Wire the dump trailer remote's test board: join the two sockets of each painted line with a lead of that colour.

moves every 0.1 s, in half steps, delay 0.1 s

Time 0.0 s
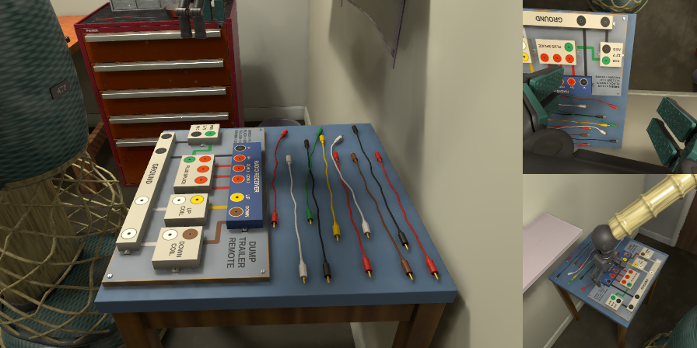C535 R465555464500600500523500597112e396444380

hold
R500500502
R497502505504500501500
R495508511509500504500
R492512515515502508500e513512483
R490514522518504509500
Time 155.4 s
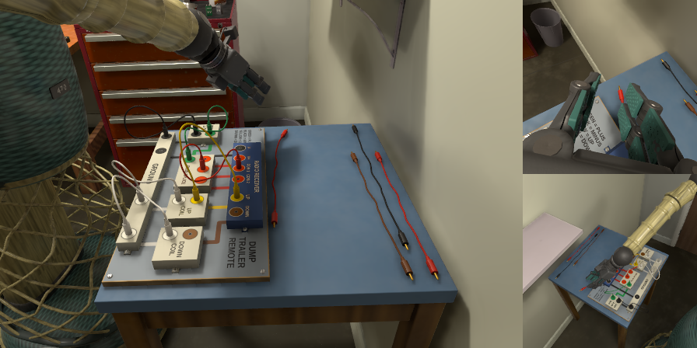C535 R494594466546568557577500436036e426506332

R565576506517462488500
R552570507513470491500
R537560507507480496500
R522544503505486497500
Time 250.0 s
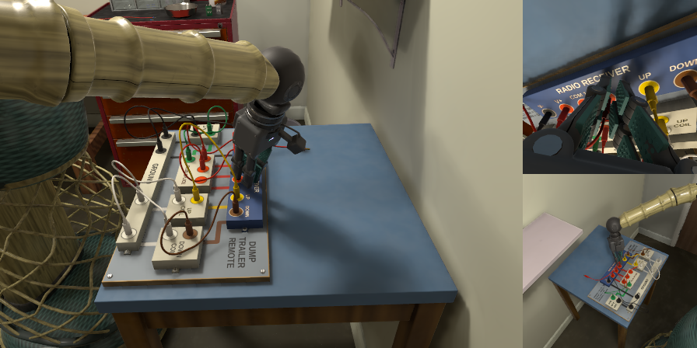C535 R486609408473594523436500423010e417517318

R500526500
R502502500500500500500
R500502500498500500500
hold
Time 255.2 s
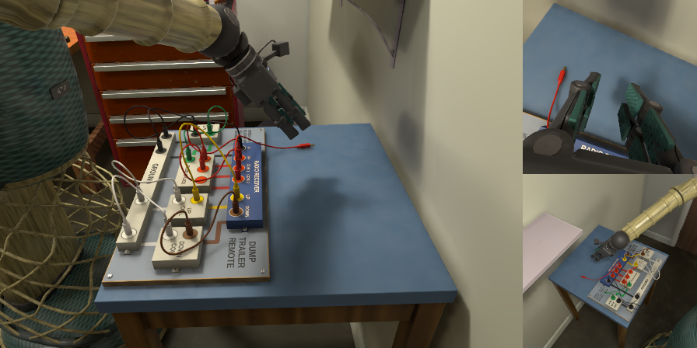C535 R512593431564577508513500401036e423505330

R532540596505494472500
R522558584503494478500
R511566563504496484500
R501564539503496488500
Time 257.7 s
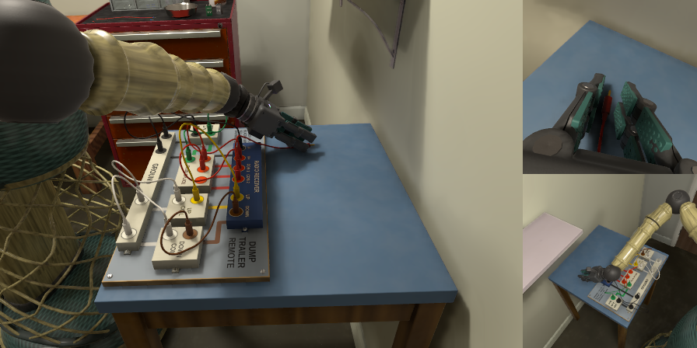C535 R518617454580559516519500402025e442530341

R500500500500500500475
hold
hold
hold
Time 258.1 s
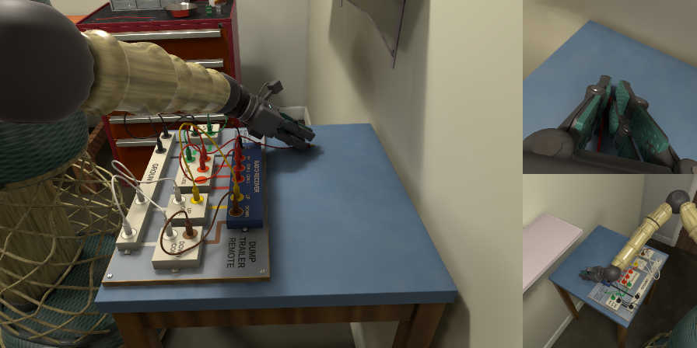C535 R518617454580559516519500402010e441530341

hold
hold
R499478498499498504500
R496454493498494508500
R483430485496490516500
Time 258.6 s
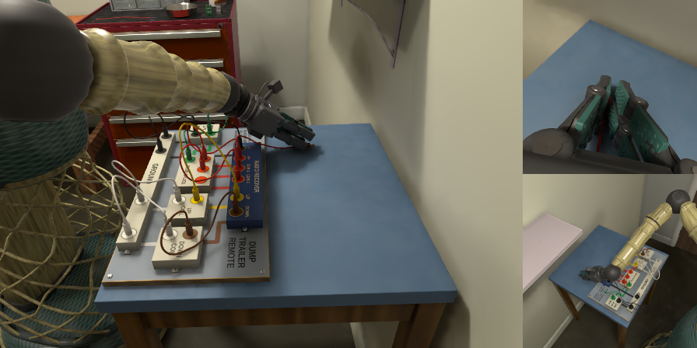C535 R518614453578560516520500402010e439525340

R473416477495490519500
R461414468494492523500
R450420461494496525500
R441428456493500527500
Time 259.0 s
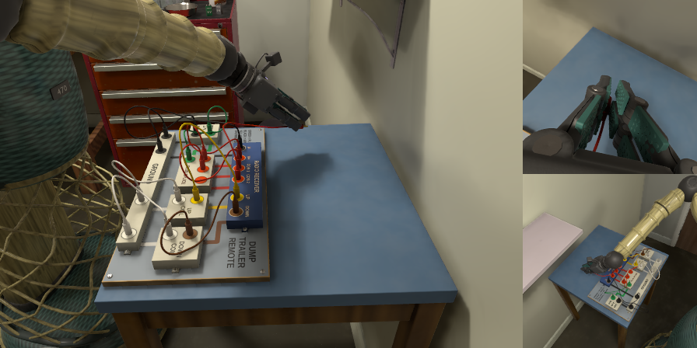C535 R511597447568571519526500404010e427503335

R435434455491502529500
R432442452490502533500e433432479
R431450448491504535500e438452476
R432456444490506539500e444466476
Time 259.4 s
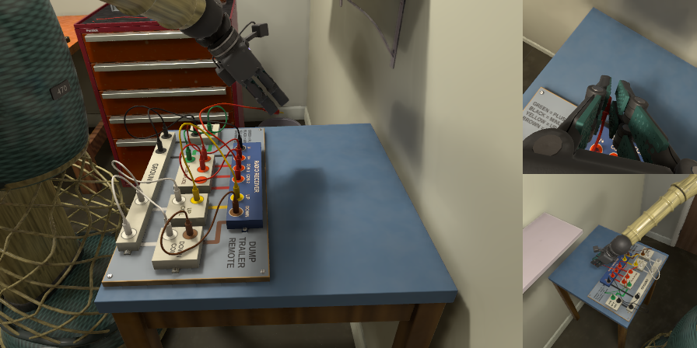C535 R497583437552585513525500403010e412488331

R432462442489508545500e456480479
R432470442487508550500e469490482
R434482442488508557500e486500488
R442498444487508561500e507508498
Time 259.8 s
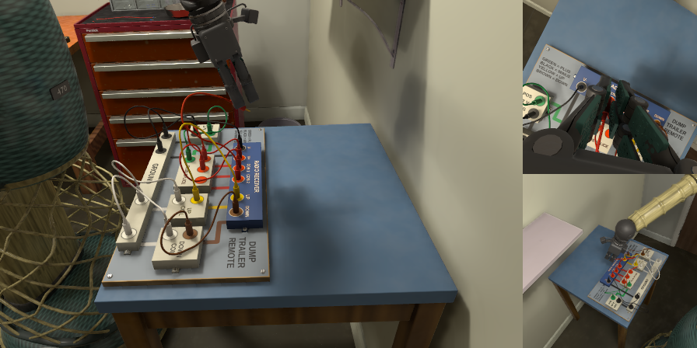C535 R482576425522597505520500402010e404486326

R449514446488508563500
R460536453488510563500
R468556461488512563500
R478580474491512560500
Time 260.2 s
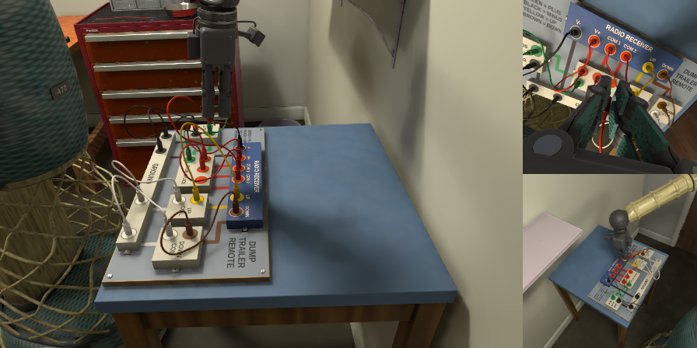C535 R472580414477597498513501401010e412491328

R485596484494512550500
R489592493495512538500
R493576502498510524500
R497552505499508512500
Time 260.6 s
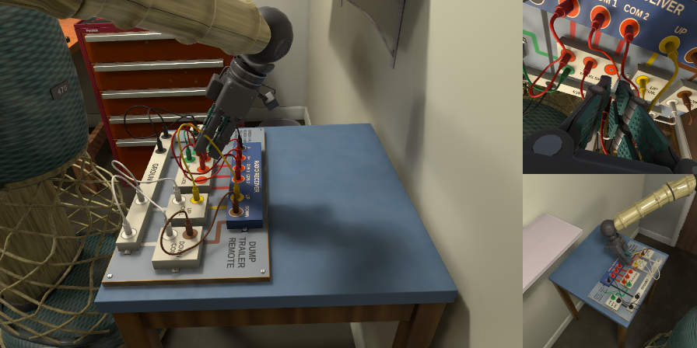C535 R469599411446584498504500400010e425504333

R497534503500504506500
R500516502
hold
hold
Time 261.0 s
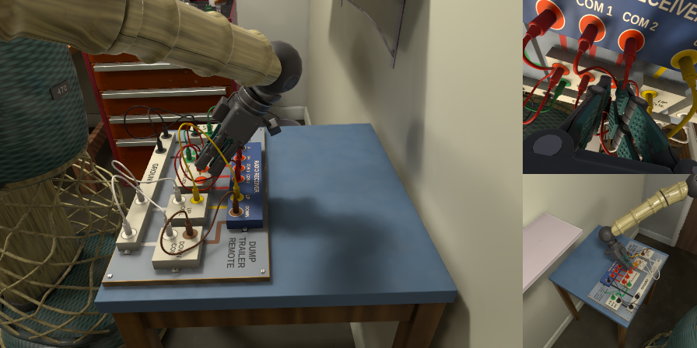C535 R468605412442581500501501400010e427507333

hold
R500500500
R500504500
R500510500
R500512500
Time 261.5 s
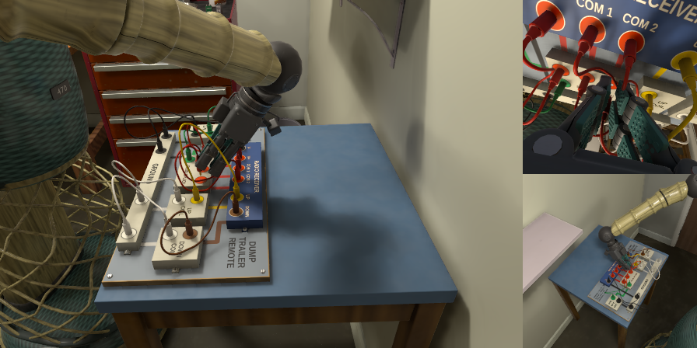C535 R468606412442581500501501400010e427507333

R500512500
R500510500
R500510500
R500510500
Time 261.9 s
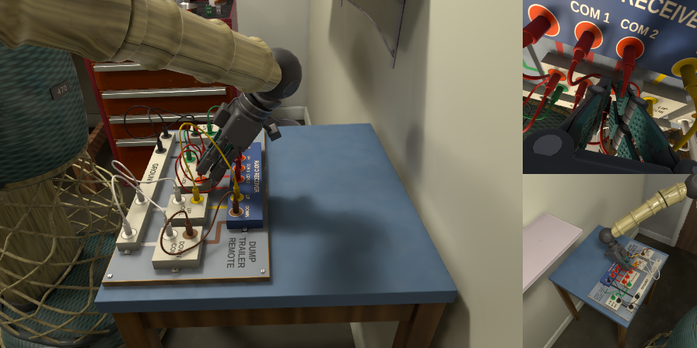C535 R469608412442581500501501400010e428508333

R500512500
R502514500
R502514500
R500514500
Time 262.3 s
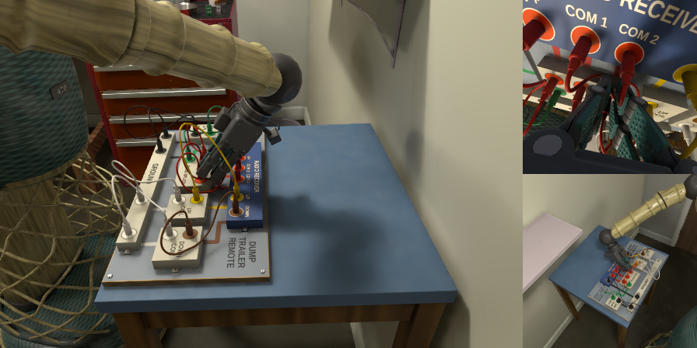C535 R468610412441581500501501400010e429509334

R502516500e503512497
R502516500e503514497
R502520500
R502502500500500500500
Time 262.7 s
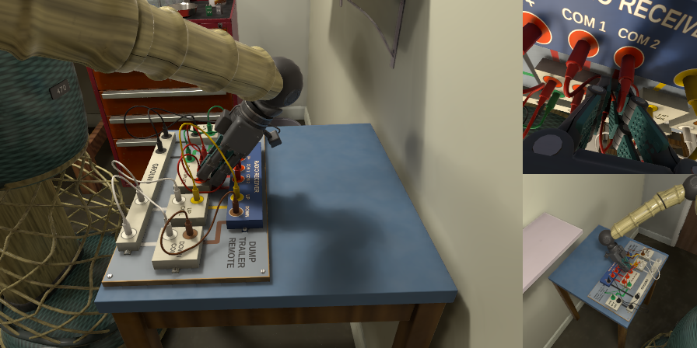C535 R468611412441580500501501400010e429511334

hold
hold
R502500500499502496500
hold
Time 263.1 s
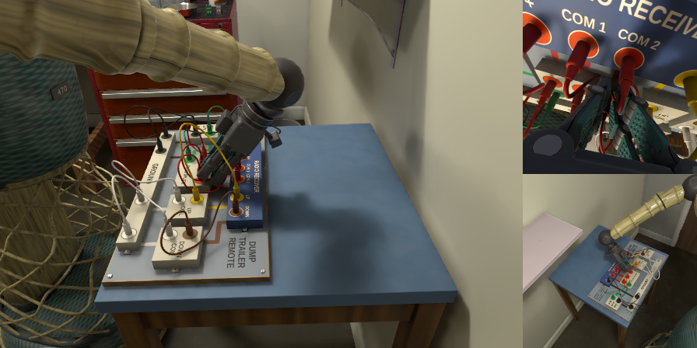C535 R469611412440580500501500400010e429511334

R502502500500500498500
R500500500500500500500
hold
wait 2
R500500500500500500510
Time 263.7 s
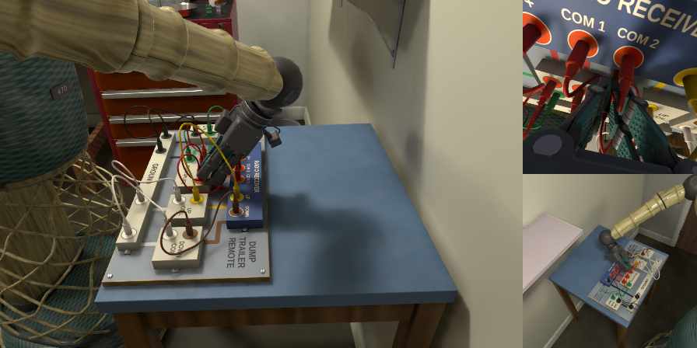C535 R468611412441581500501500400010e429510333

hold
hold
hold
R501498502
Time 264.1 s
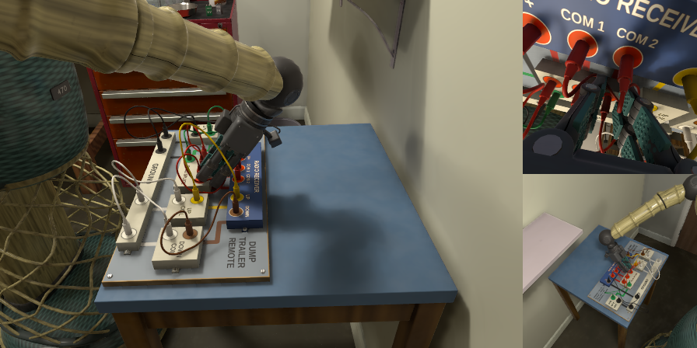C535 R469611411441581500501500400020e429510333

R512486503
R524468502500500498500
R541442500499500496500
R552422497499500496500
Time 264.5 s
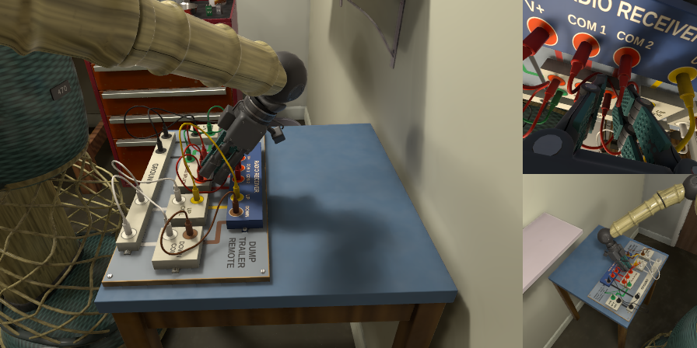C535 R472606412442581500501501400020e429507335

R560412492500500494500
R559410488500500492500
R556408483499500485500
R553408476499500479530
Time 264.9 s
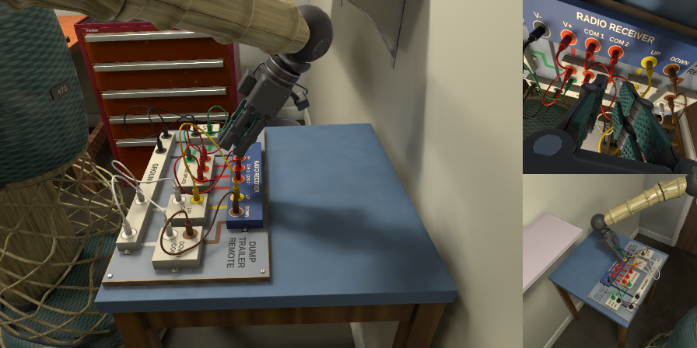C535 R485587409447585500500500400020e426499338

R548408465500500473500
R542410457500500467500
R530426454500498465500e443470463
R519442457500500467500
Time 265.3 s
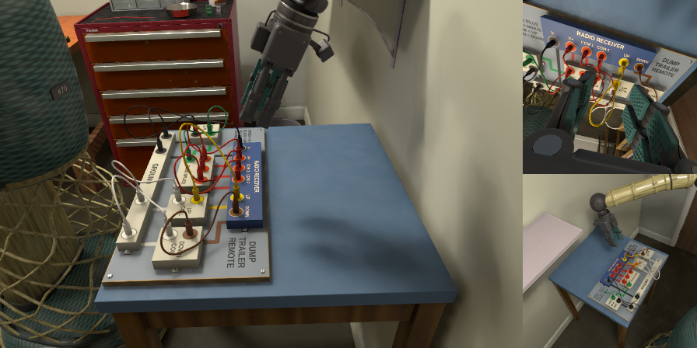C535 R495568401466594500500500400050e416490333

R511464466500500475500
R505476479500500484500
R502490492500500492500
hold
